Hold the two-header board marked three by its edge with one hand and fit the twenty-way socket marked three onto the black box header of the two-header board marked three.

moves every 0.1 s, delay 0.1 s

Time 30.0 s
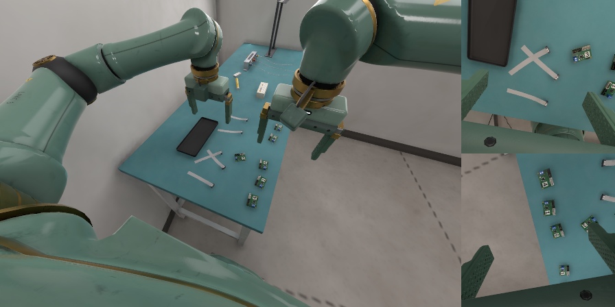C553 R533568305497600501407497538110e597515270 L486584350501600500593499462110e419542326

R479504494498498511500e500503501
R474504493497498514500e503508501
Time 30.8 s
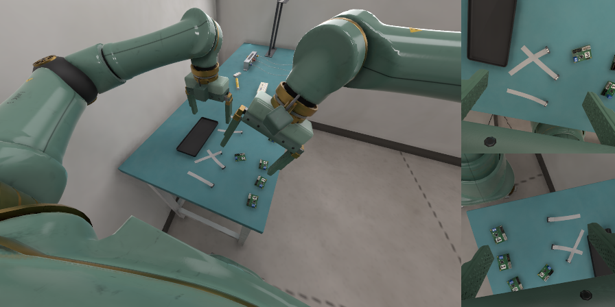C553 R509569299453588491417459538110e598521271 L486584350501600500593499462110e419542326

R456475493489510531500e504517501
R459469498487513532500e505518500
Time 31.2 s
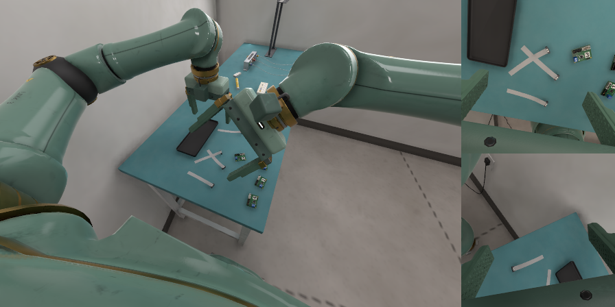C553 R491560296420559488446437555110e599527271 L486584350501600500593499462110e419542326

R478462518482522532500e504522499
R487465526480524530500e505521498
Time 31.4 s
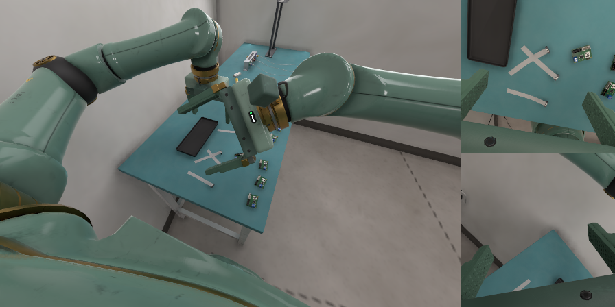C553 R484552298408538494469434568110e600531272 L486584350501600500593499462110e419542326

R496471533478526528500e502522499
R504480538477527525500
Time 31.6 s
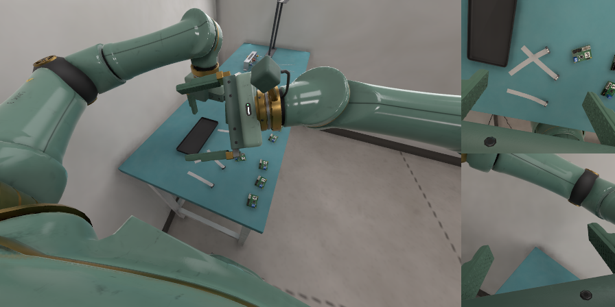C553 R481545304402517506495441580110e601535271 L486584350501600500593499462110e419542326

R511491540477529522500
R516502540476530519500e500522499
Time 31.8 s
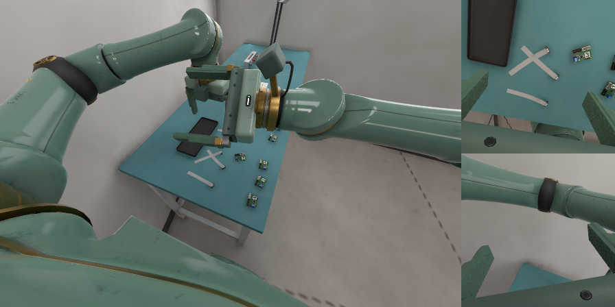C553 R481540311403502523520456588110e601539271 L486584350501600500593499462110e419542326

R520515536475529515500e499522499
R522527531475528510500e497521499
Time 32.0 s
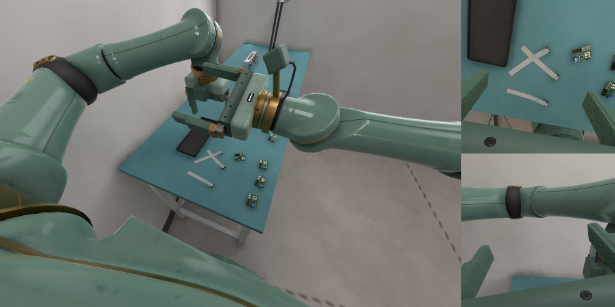C553 R484540320410495543543476587110e601543271 L486584350501600500593499462110e419542326

R523535524476527506500e496519499
R523542516477525502500e495518500
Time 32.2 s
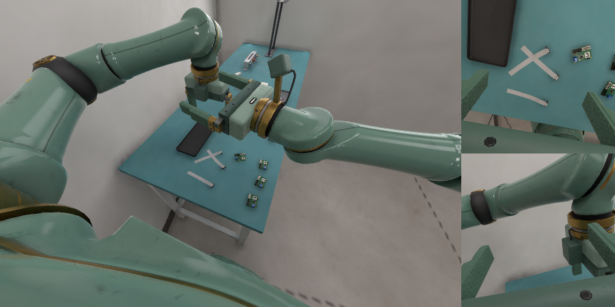C553 R490547328424499565565500576110e600550270 L486584350501600500593499462110e419542326

R524547508478523499500e495517500
R524550500478521496500e495516500
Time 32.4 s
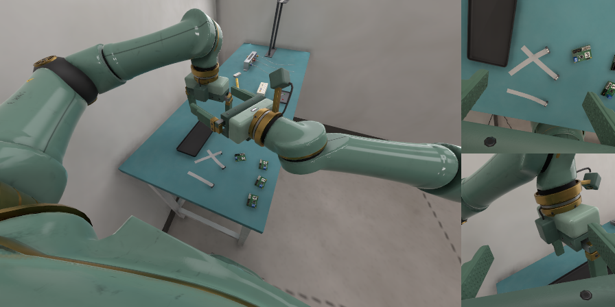C553 R494554331433507574574510567110e600552271 L486584350501600500593499462110e419542326

R523548493480519493500e494514500
R521545488482517491500e493513500
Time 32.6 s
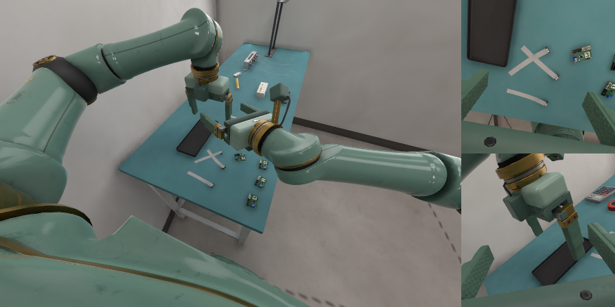C553 R499564331445520581583518552110e599555270 L486584350501600500593499462110e419542326

R520542485484514490500e494512500
R520538482485512490500e496512499
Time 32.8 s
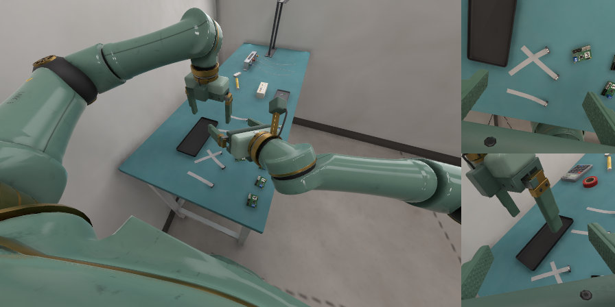C553 R504574329456534583590519539110e598558270 L486584350501600500593499462110e419542326

R519533481486510490500e495511500
R516528481488508489500e495509500
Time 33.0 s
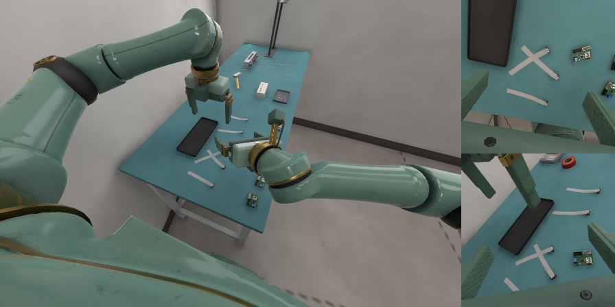C553 R508582326466546582594517529110e597561270 L486584350501600500593499462110e419542326

R514523482490506489500e495508500
R512519483492504491500e496507499
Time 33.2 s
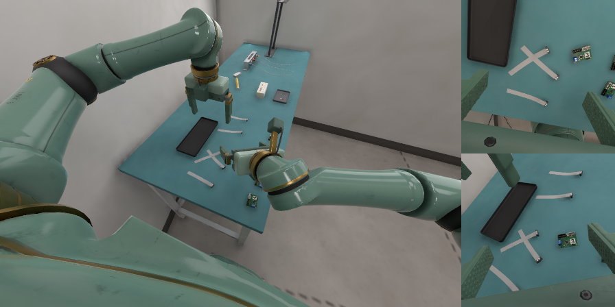C553 R511589322475555580597512522110e596562270 L486584350501600500593499462110e418542326

R510515485494503492500e497506500
R508511488495503494500e497505500
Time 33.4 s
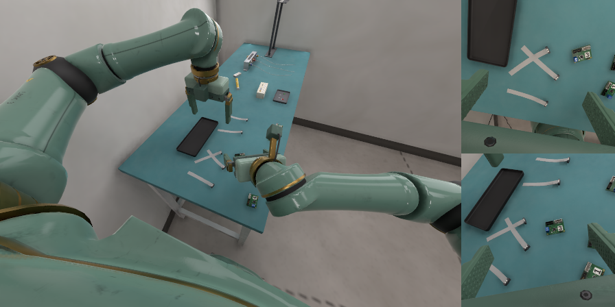C553 R514593318481561577598507519110e596564269 L486584350501600500593499462110e419542326

R506507491496502495500e497503500
R504504494497501497500e498502500
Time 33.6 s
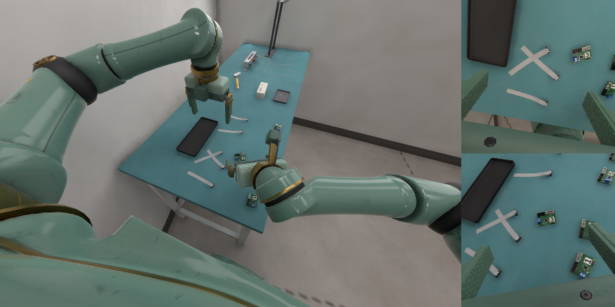C553 R516595316485565575599503517110e595565269 L486584350501600500593499462110e418542326

hold
hold
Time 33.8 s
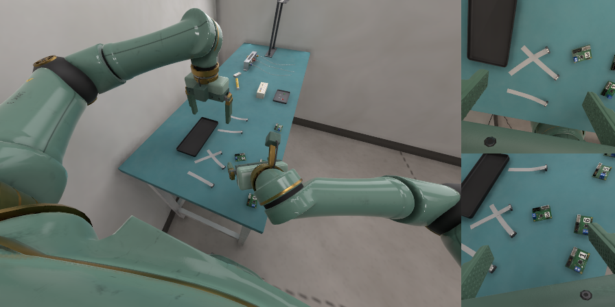C553 R517597314488567573599500516110e595566269 L486584350501600500593499462110e419542326

R500500500
hold
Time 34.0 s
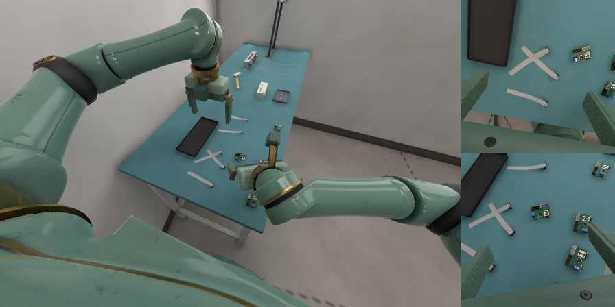C553 R517597314488567573599500516110e595566269 L486584350501600500593499462110e419542326

hold
L500502499501503500500
L500506499502507499479
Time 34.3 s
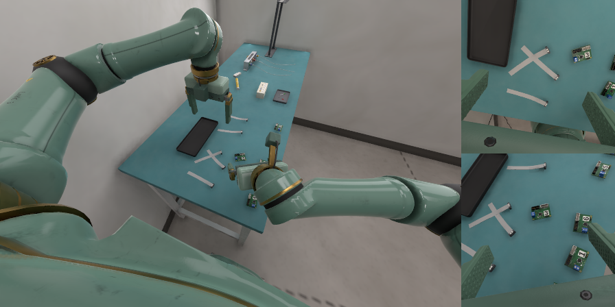C553 R517597314488567573599500516110e595566269 L486584350501600500592499462110e419542326

L501515499503514498500
L503525499505520497460
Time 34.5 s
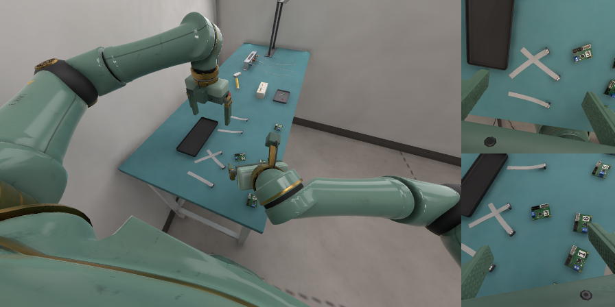C553 R517597314488567573599501516110e595566269 L486586350501600502590499456093e418543326

L504539498506526496460
L505549497506530495474
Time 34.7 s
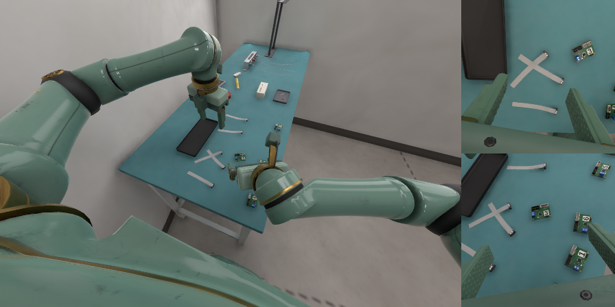C553 R517597314488567573599501516110e595566269 L487592350504600505581499442053e417548325

L505553496506532494500
L506553496506531493500
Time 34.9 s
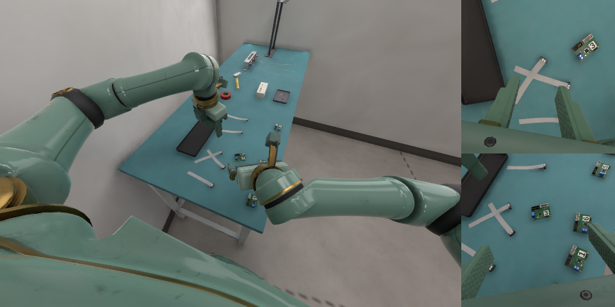C553 R517597314488567573599501516110e595566269 L488603349509599507566499425042e415556322

L505545497505525494500
L503536498503519495500
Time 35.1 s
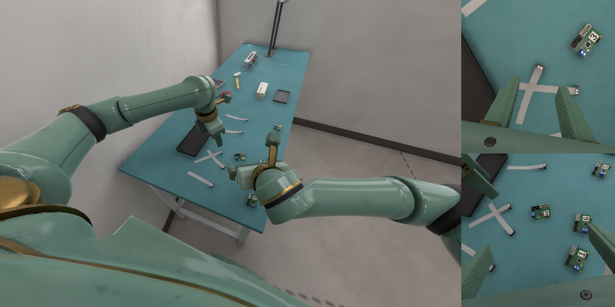C553 R517597314488567573599501516110e595566269 L489614349516598508548500412042e413565319

L502525498502511497500
L501515498501505498500
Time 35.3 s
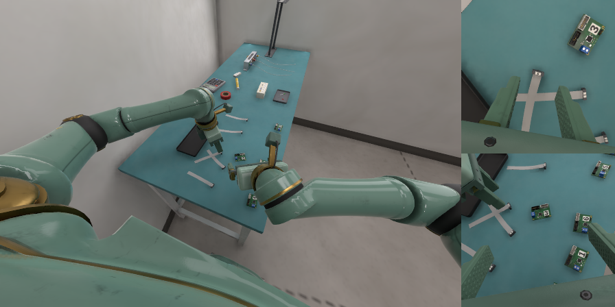C553 R517597314488567573599501516110e595566269 L490621349519598508537500407042e412570316

L501506499
hold
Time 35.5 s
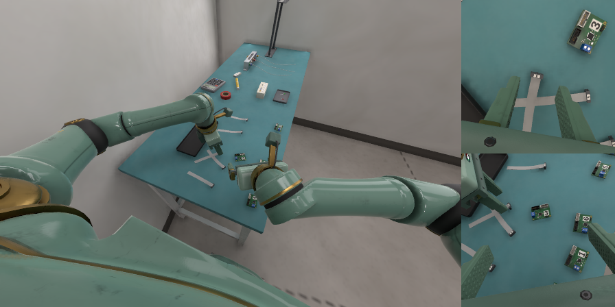C553 R517597314488567573599501516110e595566269 L490624348521598508535500406042e412571315

hold
hold
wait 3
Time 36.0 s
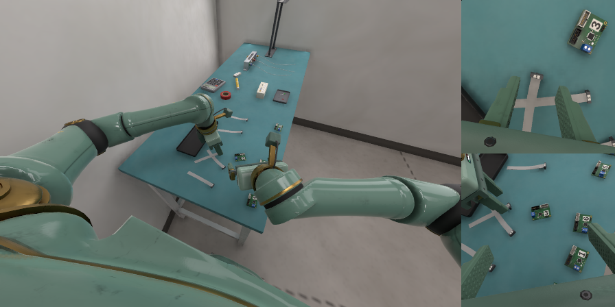C553 R517597314488567573599500516110e595566269 L490624348521598508535500406042e412572315

hold
L501504501500500501492
L502508502500500501485
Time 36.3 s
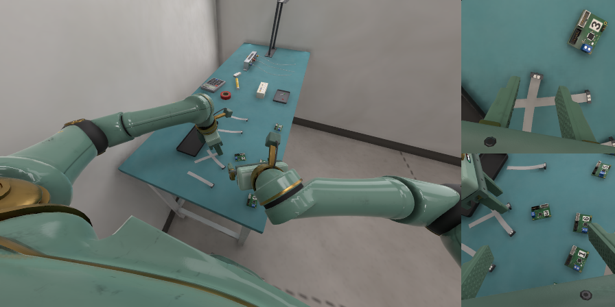C553 R517597314488567573599500516110e595566269 L490624348521598508535500406041e412572315

L503511502499500501500
L502511502
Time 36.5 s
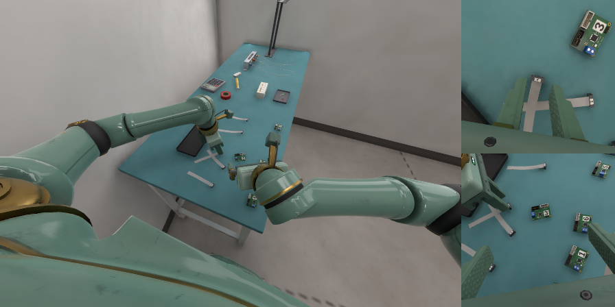C553 R517597314488567573599500516110e595566269 L490626349520598508535500406027e413573315

L501510501
L501507500
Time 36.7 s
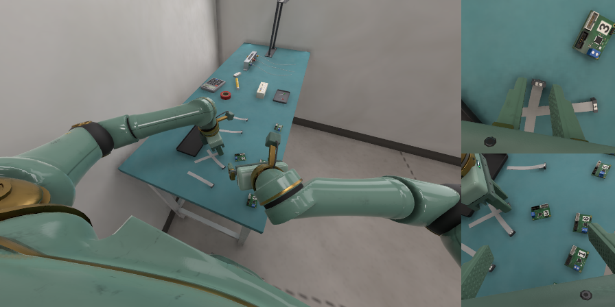C553 R517597314488567573599500516110e595566269 L491629349519598507535500406027e414574315

L501504499
hold
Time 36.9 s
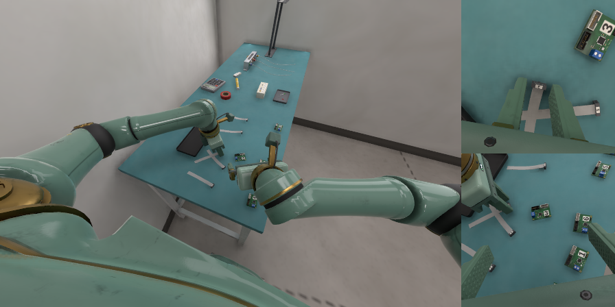C553 R517597314488567573599500516110e595566269 L491630350519598507535500406027e415574314

hold
L500499500500500500473
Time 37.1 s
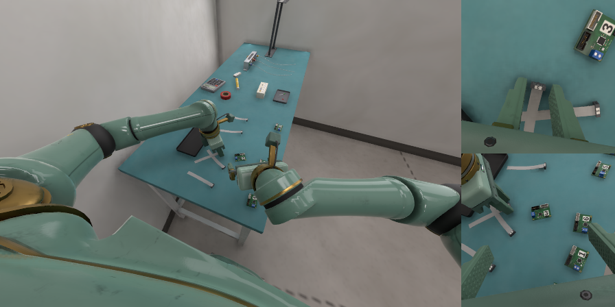C553 R517597314488567573599500516110e595566269 L491630349519598507535500406027e415575314

hold
hold
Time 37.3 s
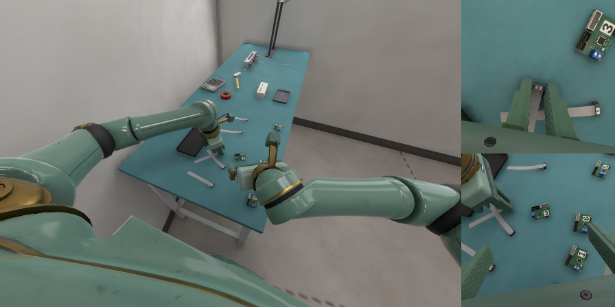C553 R517597314488567573599500516110e595566269 L491630349519598507535500406016e415575314

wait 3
L500494500
L500487500
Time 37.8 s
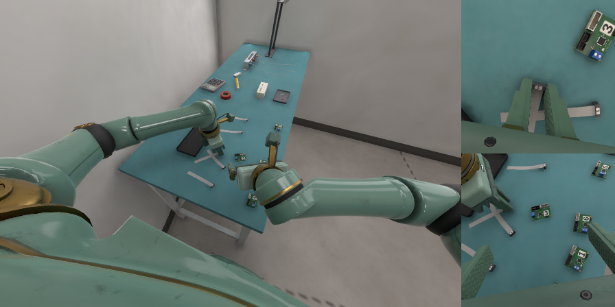C553 R517597314488567573599500516110e595566269 L491630349519598507535500406016e415574315

L501476501
L503466501500501500500
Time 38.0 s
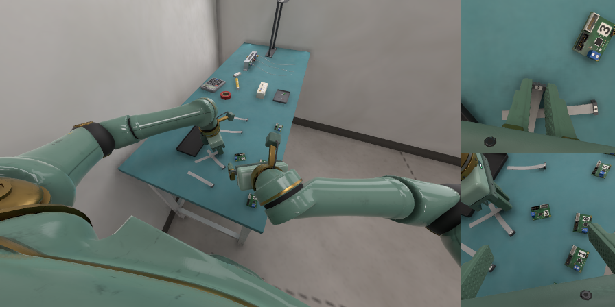C553 R517597314488567573599500516110e595566269 L491628350520598507535500406016e415574315

L507459503500510501500e507485510
L509459505500520502500
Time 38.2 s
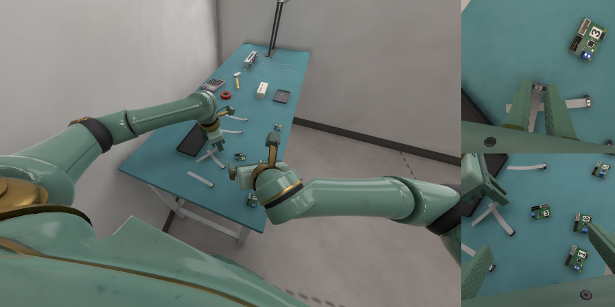C553 R517597314488567573599500516110e595566269 L492621350520598507535500406016e415571316

L511467505499529502500
L510477504499534502500
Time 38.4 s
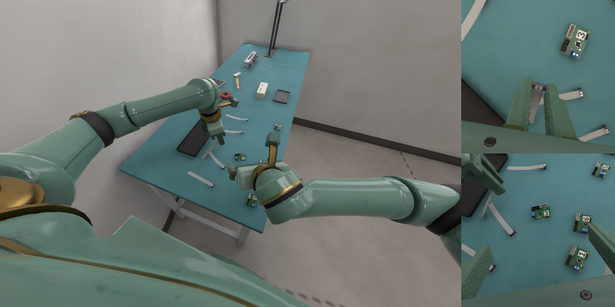C553 R517597315488567573599500516110e595566269 L494612351519598505521500402016e417568319

L510485504500536502500
L509490504501536502500
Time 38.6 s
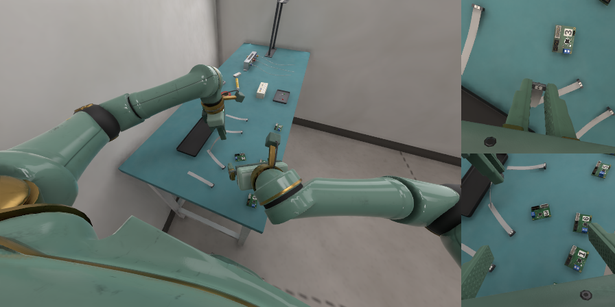C553 R517597315488567573599500516110e595566269 L496607352518598499497500400016e421565322

L508494503501536502500
L508496503501536502500
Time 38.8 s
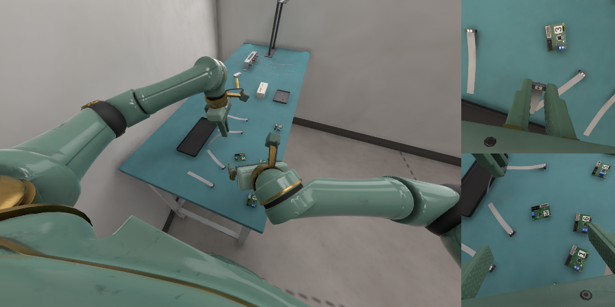C553 R517597315488567573599500516110e595566269 L498605353516599494464500407016e427564324

R499502505 L509499503501536501500
R498506511500500499468 L509501502501536501500e522505502
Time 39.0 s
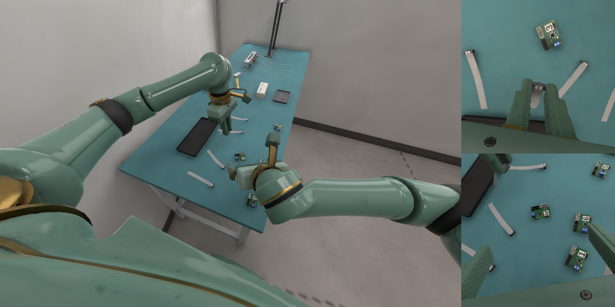C553 R517597315488567573599500516110e595566269 L500604354513599491446500416016e429564324

R496515521 L509504502502536501500e522508501
R494525529500500500472 L509508502502536501500e522509500
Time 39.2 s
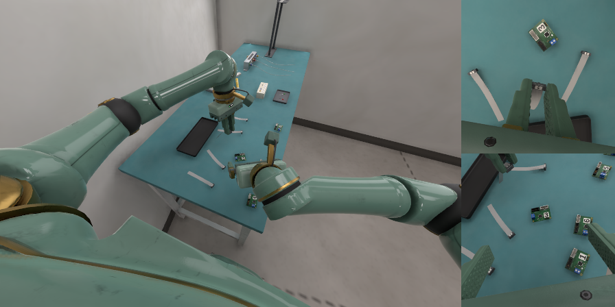C553 R516598317488567573599500516095e594566269 L501605354510599489426500433016e434565325

R493535537 L510516500502535501500
R494540541 L511524498502532501500
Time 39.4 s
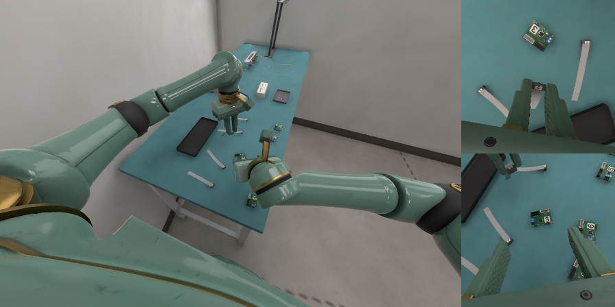C553 R515603323489567573599500516067e592567270 L503606354506599488411500454016e438566325

R494539538501499500500 L510531495501520500500
R495532531 L507532493501507500500
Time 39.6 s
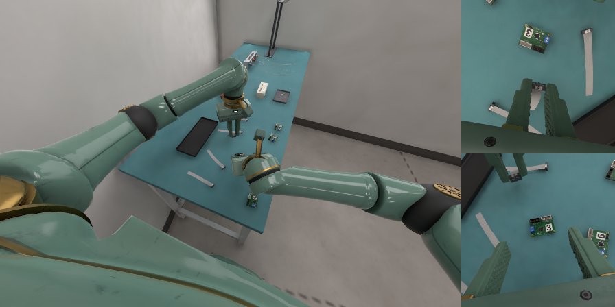C553 R514612332489568573599500515067e589570271 L506611354503599487403500477016e443570324

R496523521 L504526493501501500500
R498514512 L502516495
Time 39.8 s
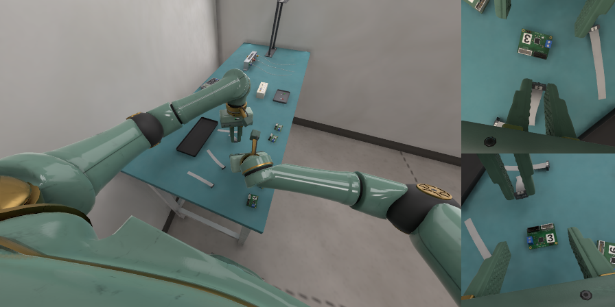C553 R513620340489567573599499516067e584572272 L508620352502599488401499484016e445575321

R499507505 L501507497
hold
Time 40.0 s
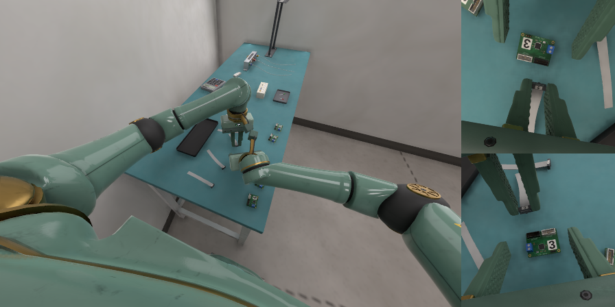C553 R512622342488567573599499516067e583572272 L508622352502599488401500484016e445576321

hold
hold
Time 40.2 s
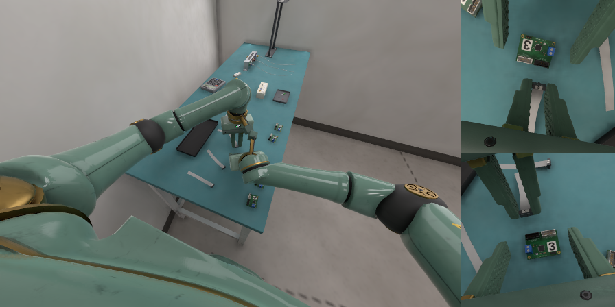C553 R512623342488567573599499516067e583572272 L508623352502599488401500484016e445577320

hold
R500505499500502500491 L501502495499501500500
R500510500500503501487 L501504491499502500500
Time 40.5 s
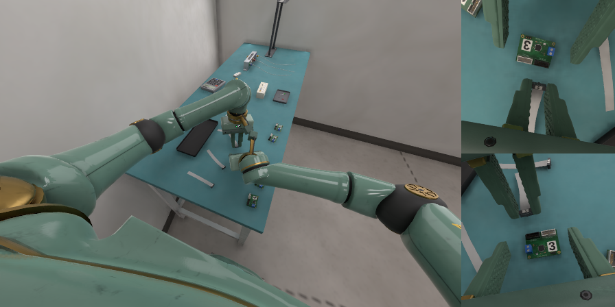C553 R512623342488567573599499516067e583573272 L508623352502599488401500484016e445577320

R500512500500503501500 L501506489499502499500
R500510500 L501506490499502499500
